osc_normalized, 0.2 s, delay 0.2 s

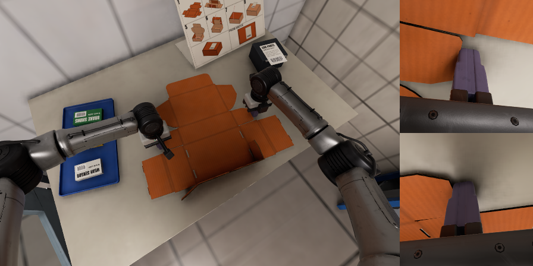R 585 -265 14, -8 -2 -100, 19 -98 0, 0. L 486 117 14, -8 -1 -100, -31 95 1, 0. Base. Head -6 66. Camera 219 -6 677, 41 -4 -91, -11 -99 0

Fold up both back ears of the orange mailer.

[0.004, 0.002, 0.015, 0.163, 0.110, 0.129, 1.00, 0.006, 0.001, 0.015, -0.186, 0.021, -0.131, 1.00, 0.000, 0.000, 0.000, 0.000, 0.000]
